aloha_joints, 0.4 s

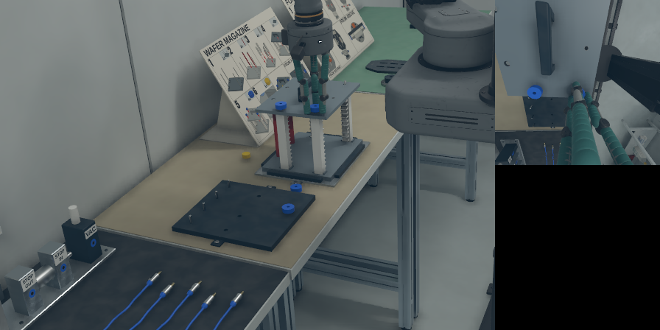R joints 57 -67 28 136 -4 19 48, 405 -81 181, 0 0 -100, -68 -74 0, 25. Torso joints 936. Base. Camera -254 1369 841, 46 -77 -45, -88 -46 -10
[0.988, -1.174, 0.484, 2.372, -0.072, 0.334, 0.835, 0.20, 0.936, 0.000, 0.000, 0.000]

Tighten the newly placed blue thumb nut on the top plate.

[0.970, -1.153, 0.478, 2.386, -0.068, 0.320, 1.805, 0.12, 0.936, 0.000, 0.000, 0.000]
